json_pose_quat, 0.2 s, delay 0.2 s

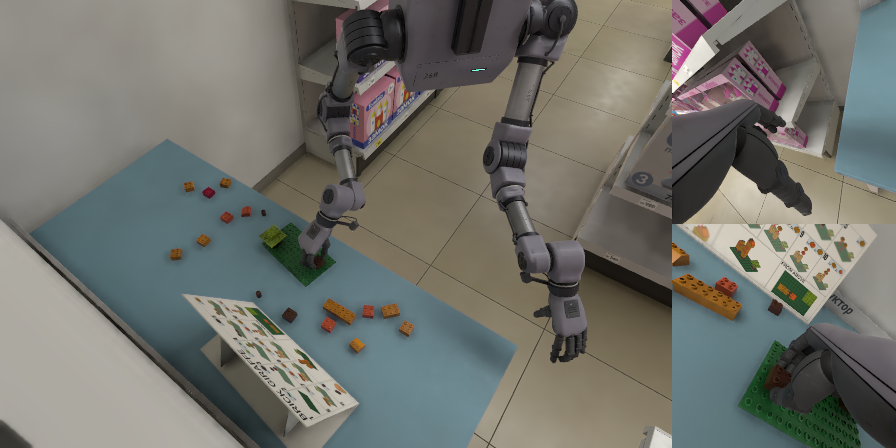R 255 -405 29, 2 -2 -100, 58 -81 3, 26, tips 15 26 124, 22 66 126, 5 66 125, -12 43 56, -28 40 51. L 621 139 103, 0 0 -100, -100 0 0, 96, tips 15 12 123, 26 -105 124, 5 -106 125, -16 -106 122, -40 -102 103. Base. Camera 972 -408 1121, -61 6 -79, 14 99 -4
{"right": {"position": [0.255, -0.405, 0.029], "rotation": [0.011, 0.952, 0.305, 0.007], "gripper": 0.026, "thumb": [0.015, 0.026, 0.124], "index": [0.022, 0.066, 0.126], "middle": [0.005, 0.066, 0.125], "ring": [-0.012, 0.043, 0.056], "little": [-0.028, 0.040, 0.051]}, "left": {"position": [0.621, 0.139, 0.103], "rotation": [0.000, 0.707, -0.707, 0.000], "gripper": 0.096, "thumb": [0.015, 0.012, 0.123], "index": [0.026, -0.105, 0.124], "middle": [0.005, -0.106, 0.125], "ring": [-0.016, -0.106, 0.122], "little": [-0.040, -0.102, 0.103]}, "base": [0.000, 0.000, 0.000]}

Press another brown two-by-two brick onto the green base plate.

{"right": {"position": [0.254, -0.404, 0.025], "rotation": [0.011, 0.952, 0.305, 0.006], "gripper": 0.010, "thumb": [0.019, 0.057, 0.113], "index": [0.021, 0.050, 0.120], "middle": [0.005, 0.052, 0.120], "ring": [-0.012, 0.042, 0.056], "little": [-0.027, 0.040, 0.051]}, "left": {"position": [0.621, 0.140, 0.103]}}
